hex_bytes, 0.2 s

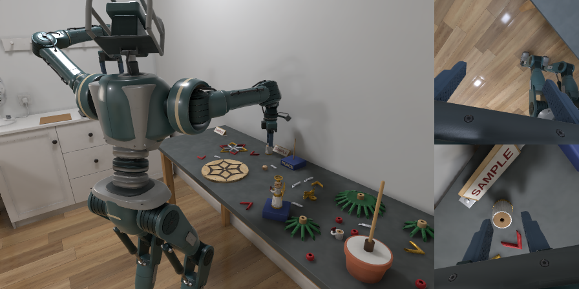R 252 528 1313, 0 100 0, -1 0 -100, 42. L -533 182 1429, 0 100 0, 89 0 -46, 110. Base. Camera 594, -1 37 93, 100 3 0

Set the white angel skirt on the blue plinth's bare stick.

7EF7BD837800800800A62800800800800800800000800800800
